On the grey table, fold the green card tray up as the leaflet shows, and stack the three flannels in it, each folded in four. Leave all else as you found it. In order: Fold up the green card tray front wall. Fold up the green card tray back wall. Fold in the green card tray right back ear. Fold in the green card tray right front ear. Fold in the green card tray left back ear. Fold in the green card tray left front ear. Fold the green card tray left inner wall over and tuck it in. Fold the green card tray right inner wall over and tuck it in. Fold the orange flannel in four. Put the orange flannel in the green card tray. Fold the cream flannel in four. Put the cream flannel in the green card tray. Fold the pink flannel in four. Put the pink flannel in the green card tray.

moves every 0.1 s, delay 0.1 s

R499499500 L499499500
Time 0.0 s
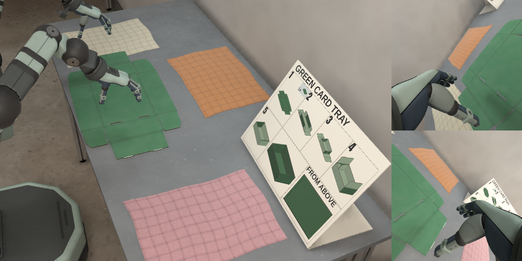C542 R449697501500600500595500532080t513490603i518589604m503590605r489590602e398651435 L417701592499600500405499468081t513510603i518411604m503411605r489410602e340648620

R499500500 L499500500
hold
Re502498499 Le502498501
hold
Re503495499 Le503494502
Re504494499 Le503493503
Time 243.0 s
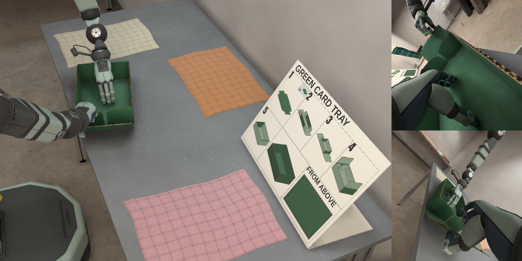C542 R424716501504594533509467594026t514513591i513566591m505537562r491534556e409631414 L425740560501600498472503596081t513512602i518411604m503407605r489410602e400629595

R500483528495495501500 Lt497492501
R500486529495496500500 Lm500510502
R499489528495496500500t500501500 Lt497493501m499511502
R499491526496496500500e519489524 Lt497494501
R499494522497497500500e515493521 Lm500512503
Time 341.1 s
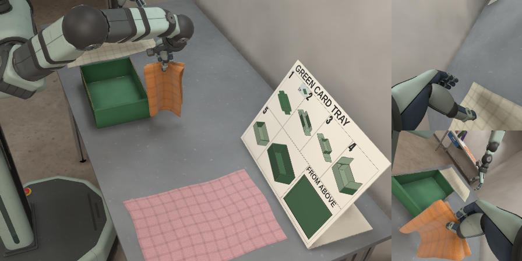C542 R478690527500600500459500591000t517533604i518546605m503541606r489539602e443618458 L443707635500600499401500485071t512502604i518419605m504420605r490418602e376603621

R483506477499498500500
R481506479500498500500
R478506482500498500500e490502481
R476507485
R474507489
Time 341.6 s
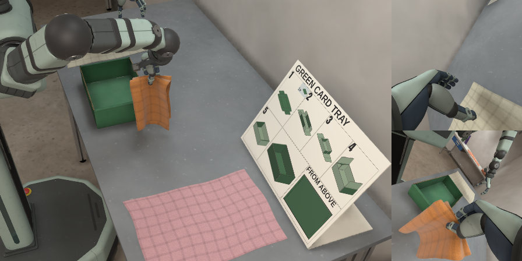C542 R468694517500600500456500590000t517533604i518546605m503541606r489539602e437618447 L443707635500600500401500485071t512502604i518419605m504420605r490418602e376603621

R472507493
R471506495
R471507497
R473508502
R476508508
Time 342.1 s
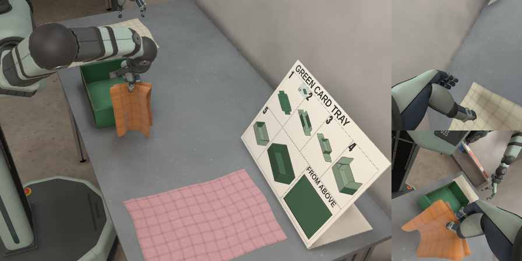C542 R453698515500600500456500590000t517533604i518546605m503541606r489539602e432618441 L443707635500600500401500485071t512502604i518419605m504420605r490418602e376603621

R482507517
R487506524
R489505527
R489505527
R489506527501499500500
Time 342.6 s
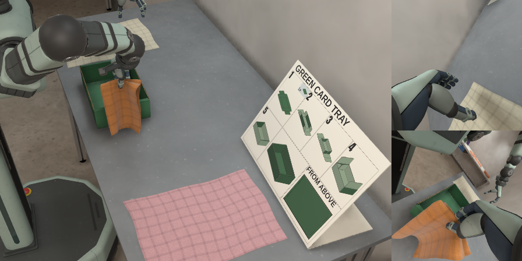C542 R447701525500600499456501590000t517533604i518546605m503541606r489539602e436617447 L444707635500600500401500485071t512502604i518419605m504420605r490418602e376604621

R489507526
R490509525
R490511525
R490514523
R490516522
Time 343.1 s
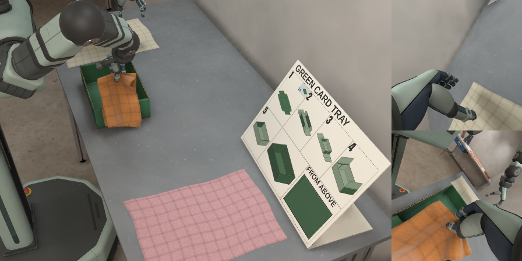C542 R441707540500600499455501590000t517533604i518546605m503541606r489538602e445617464 L443707635500600500401500485071t512502604i518419605m504420605r490418602e376603621

R491518520
R492519519
R492520518500500500500
R492520518499500500500
R492521517499500499500e511514527
